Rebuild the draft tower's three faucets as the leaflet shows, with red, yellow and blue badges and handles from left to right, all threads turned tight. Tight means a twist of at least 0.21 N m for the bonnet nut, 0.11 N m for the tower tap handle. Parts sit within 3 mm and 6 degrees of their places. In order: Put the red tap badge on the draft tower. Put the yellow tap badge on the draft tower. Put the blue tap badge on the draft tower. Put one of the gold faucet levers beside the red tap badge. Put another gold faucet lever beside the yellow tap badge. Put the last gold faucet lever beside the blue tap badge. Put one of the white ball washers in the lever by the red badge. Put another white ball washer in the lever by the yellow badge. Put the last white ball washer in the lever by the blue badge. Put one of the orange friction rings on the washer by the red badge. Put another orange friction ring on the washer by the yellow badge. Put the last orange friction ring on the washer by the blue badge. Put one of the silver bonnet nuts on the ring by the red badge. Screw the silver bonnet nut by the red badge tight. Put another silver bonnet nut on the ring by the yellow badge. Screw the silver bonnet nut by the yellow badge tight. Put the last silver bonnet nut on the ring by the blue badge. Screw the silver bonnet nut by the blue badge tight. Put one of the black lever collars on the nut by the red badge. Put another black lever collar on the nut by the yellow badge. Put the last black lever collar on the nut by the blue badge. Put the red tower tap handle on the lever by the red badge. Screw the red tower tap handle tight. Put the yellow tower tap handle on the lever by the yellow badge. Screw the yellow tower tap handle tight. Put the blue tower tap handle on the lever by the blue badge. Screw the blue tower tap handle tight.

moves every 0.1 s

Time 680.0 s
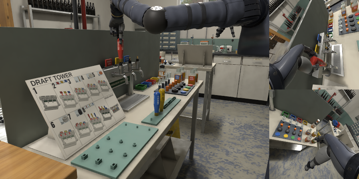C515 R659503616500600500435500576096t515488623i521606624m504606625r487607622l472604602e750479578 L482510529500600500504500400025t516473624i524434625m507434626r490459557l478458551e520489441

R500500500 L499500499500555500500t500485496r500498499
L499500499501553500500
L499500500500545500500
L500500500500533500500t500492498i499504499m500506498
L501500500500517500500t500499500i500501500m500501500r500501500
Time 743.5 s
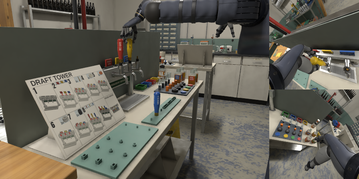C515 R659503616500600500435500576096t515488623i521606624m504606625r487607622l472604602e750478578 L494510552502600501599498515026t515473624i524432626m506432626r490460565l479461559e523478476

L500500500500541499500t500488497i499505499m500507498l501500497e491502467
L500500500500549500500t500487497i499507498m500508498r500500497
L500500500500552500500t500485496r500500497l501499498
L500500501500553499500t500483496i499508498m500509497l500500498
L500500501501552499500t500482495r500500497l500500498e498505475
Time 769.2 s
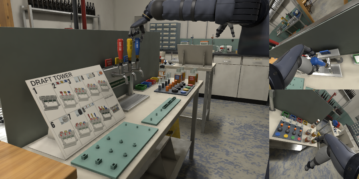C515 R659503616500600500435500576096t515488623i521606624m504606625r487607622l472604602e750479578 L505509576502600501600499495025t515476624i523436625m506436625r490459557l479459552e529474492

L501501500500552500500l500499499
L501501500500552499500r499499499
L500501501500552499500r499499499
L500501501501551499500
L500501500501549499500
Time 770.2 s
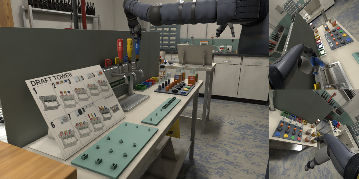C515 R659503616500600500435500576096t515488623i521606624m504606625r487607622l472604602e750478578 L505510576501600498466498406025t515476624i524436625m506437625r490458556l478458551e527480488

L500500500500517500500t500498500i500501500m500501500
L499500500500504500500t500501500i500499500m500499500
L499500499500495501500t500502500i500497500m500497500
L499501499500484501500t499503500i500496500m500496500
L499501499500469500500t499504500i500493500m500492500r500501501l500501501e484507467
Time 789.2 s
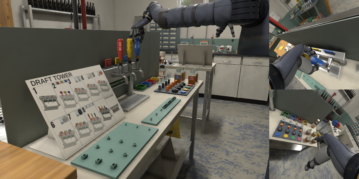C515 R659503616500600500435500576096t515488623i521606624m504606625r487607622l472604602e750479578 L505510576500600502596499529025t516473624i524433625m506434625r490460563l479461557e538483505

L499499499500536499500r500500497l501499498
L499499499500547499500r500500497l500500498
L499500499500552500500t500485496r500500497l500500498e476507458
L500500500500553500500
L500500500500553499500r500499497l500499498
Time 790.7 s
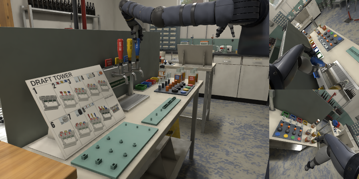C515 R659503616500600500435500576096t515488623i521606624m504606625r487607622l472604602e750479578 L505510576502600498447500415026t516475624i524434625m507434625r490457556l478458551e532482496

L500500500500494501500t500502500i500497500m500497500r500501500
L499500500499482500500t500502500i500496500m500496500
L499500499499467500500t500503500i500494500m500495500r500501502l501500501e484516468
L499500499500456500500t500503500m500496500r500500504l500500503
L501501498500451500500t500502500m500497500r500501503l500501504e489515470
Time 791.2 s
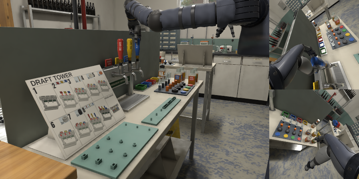C515 R659503616500600500435500576096t515488623i521606624m504606625r487607622l472604602e750479578 L505510576501600498488498401037t515480624i524428625m507428625r490459558l478459553e526488484

L501500499500449500500t499500500r500501506l500501502
L501500500501448500500l501502503
L501500500501447500500r500500504l501501503
L500500500500445500500r500500502l501500504
L500499500500444500500t500497500i499503500m500502500r500500502
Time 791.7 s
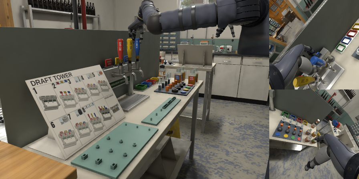C515 R659503616500600500435500576096t515488623i521606624m504606625r487607622l472604602e750479578 L505511576502600501575499434038t515480624i524427625m507427625r490460565l479461558e526489483

L500499500499444500500t500494500i499505500m500505500l500500501
L501500500499444500500i500505500
L502500500499448500500t500498500i500505500m500505500
L501500500499455500500t501501500i500505500m500505500
L501499499499471500500i500501500m500505500
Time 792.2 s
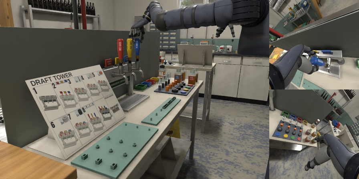C515 R659503616500600500435500576096t515488623i521606624m504606625r487607622l472604602e750479578 L505510576501600503599499515028t514476625i524433626m507432625r490460566l478461559e537485503

L501500498499488500500t501495499i500501499m500501499
L501500498499507499500t501488498i499504499m499504498r500500498l501500499e495499494
L500500499499524499500t501483496i499508498m499506497r500500497l501500497
L499500499500538499500m500507497r500500497
L499500499500548499500t500485496i499509498r500500497l501500497
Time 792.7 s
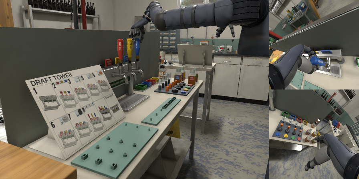C515 R659503616500600500435500576096t515488623i521606624m504606625r487607622l472604602e750479578 L505510576501600501600499502025t516474624i524434625m506434625r490460563l479461557e534486498

L499500499500553500500t500484496m500508498r500500497e477509459
L499500500500554500500r500500497l500500498
L500500500501554499500r500500497l500500498
L500500500501554499500
L499500500501553499500r500499497l500499498
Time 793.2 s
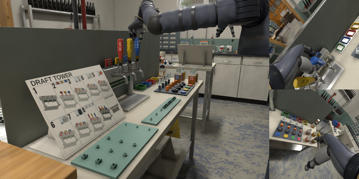C515 R659503616500600500435500576096t515488623i521606624m504606625r487607622l472604602e750479578 L505510576502600499558498418025t515474624i524434625m506434625r490460559l479461554e525490481

L499500500500552499500
L500500501501552500500
L500500501501552500500t500484495m500507497r499499499l500499499
L500500501501547499500
L500500501500540499500
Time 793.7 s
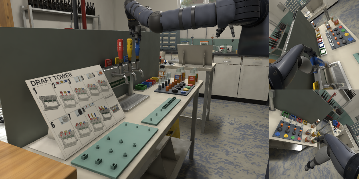C515 R659503616500600500435500576096t515488623i521606624m504606625r487607622l472604602e750479578 L505511576501600498470498405025t515474624i524434625m507434625r490459557l478459552e528487489

L500500501500527500500t500492498i499504499m500503499
L500500501500513500500t500500501i500499500m500500501r501500500
L500500500500495500500t500501500i500498500m500498500
L499500500500477500500t500502500i500497500m500497500e486516474
L499500499500466500500t500502499i500496500m500495500
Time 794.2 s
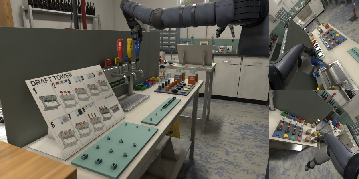C515 R659503616500600500435500576096t515488623i521606624m504606625r487607622l472604602e750479578 L505511576501600498460498408030t515477625i524433625m507432625r491459557l478459552e529485491

L500500498500459500500t500504500i500494500m500494500r499501502l500501502
L501500499500453500500t500503500r499501504l500501503
L501500500501449500500t500501500l500501503
L501500500501447500500r500500506l501502503
L500500500500445500500l501502503
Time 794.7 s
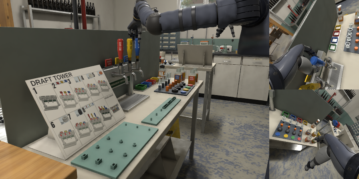C515 R659503616500600500435500576096t515488623i521606624m504606625r487607622l472604602e750479578 L505511576502600499544499410038t515480624i524427625m507427625r490460562l478461555e525490480

L500499500500444500500l501501503
L500499500500444500500t500495500i500505500m500505500r500500502l500499503
L501500500500443500500l500499502
L501499500499443500500t500495500i500506500m500505500
L501499500499443500500t500501500i500506500m500505500
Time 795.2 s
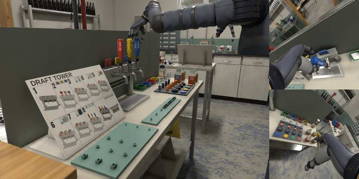C515 R659503616500600500435500576096t515488623i521606624m504606625r487607622l472604602e750479578 L505511576501600502600499492030t515476624i524432626m507431625r490460566l479461559e532487495

L501500499499453500500t500501500i500506500m500505500
L502500499499475500500i500501500m500505500
Lt500495499i499502499m500502499
L501500498499499499500t501489498i499505498m499505498r500499498l500500498
Lt501484497i499508498m499507497r500500497
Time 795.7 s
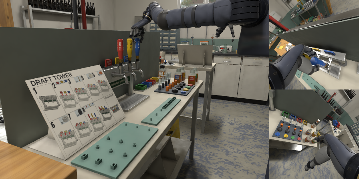C515 R659503616500600500435500576096t515488623i521606624m504606625r487607622l472604602e750479578 L505510576500600502594499534027t515476624i524435625m507434626r490460566l479461559e540484506

Lt501484496r500500497l501500497
L501500500500510499500t502476492i498513496m500510495r500500497
L500500500500531499500t503466487i497519494m499516493r500500497l501499498e479506473
L500500499500547500500t503467487i497519493r500500497l501499498
L500500499500553500500t504466486i496520492m500518492r500500497l500500498
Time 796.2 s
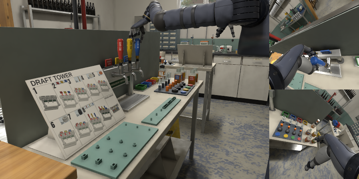C515 R659503616500600500435500576096t515488623i521606624m504606625r487607622l472604602e750479578 L505511576501600501600499505023t515474624i525436626m505435625r490460561l479460555e533487497

L500500500500554499500l500500498
L500500501500554499500r500499497l500500498
L500500500501552499500e488506472
L500500500501548499500
L500500500501542499500t503465486i497520493m499517493r499499499l500499499
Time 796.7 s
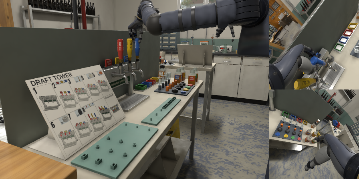C515 R659503616500600500435500576096t515488623i521606624m504606625r487607622l472604602e750479578 L505511576502600499554498416023t515474624i524436625m507435625r490459557l479460552e525491481

L501500501500536499500
L501500501500530500500
L501500501501526500500r500498499l500499499
L501500500501522499500
L501500500500519499500
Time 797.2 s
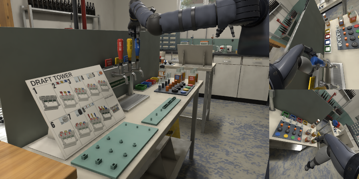C515 R659503616500600500435500576096t515488623i521606624m504606625r487607622l472604602e750479578 L505511576502600499503499400023t518474624i525436626m507436625r490457556l478458551e526490482

L502500500500517500500
L502500500500515500500
L502500500500513500500t498465485m499515493
L502500500499512500500
L502500500499511500500
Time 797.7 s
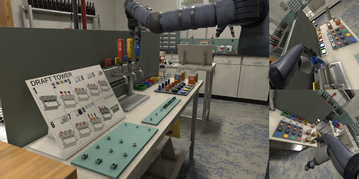C515 R659503616500600500435500576096t515488623i521606624m504606625r487607622l472604602e750479578 L505511576501600499478499402022t521474624i525435626m505437625r490457556l478458551e527488487

L502500500500509500500
L502500500500506500500t493466486i496521492
hold
Lt491465485m501513494
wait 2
Lt496480494i498512496m500508497
Lt499498500i500501500m500501500
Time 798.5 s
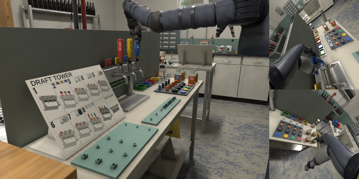C515 R659503616500600500435500576096t515488623i521606624m504606625r487607622l472604602e750479578 L505511576501600499470499405022t522474624i524435626m505437625r490457556l478458551e528487489

Lt500501500i500499500m500499500
Lt500502500i500497500m500497500
Lt500502500i500496500m500496500
L500500499500501500500t498505500i500493500m500493500r500501502l500501501
Lt496508500i500491500m500490500r500502504l500502504
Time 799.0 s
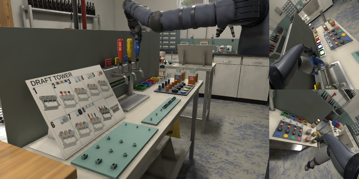C515 R659503616500600500435500576096t515488623i521606624m504606625r487607622l472604602e750479578 L505511576501600498469499405032t521478625i524430626m505432625r490457556l478458551e528487489

Lt495505500m501492500r500503505l501503504
Lt496502500i499497500r500501506l501501505
Lt497500500r500500504
L500496500r500499503l500500503
L500490500r500500502
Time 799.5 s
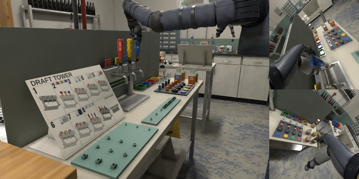C515 R659503616500600500435500576096t515488623i521606624m504606625r487607622l472604602e750479578 L505511576501600498468499405044t516483625i524424626m506424625r490459563l478461557e528487489

L500484500l500500502
L500481500r500501501
L503479498500497500500t500502500i500497500m500497500r500501501l501500501e498489497
L510479495500493500500e494495490
L518480490500487500500e490502479
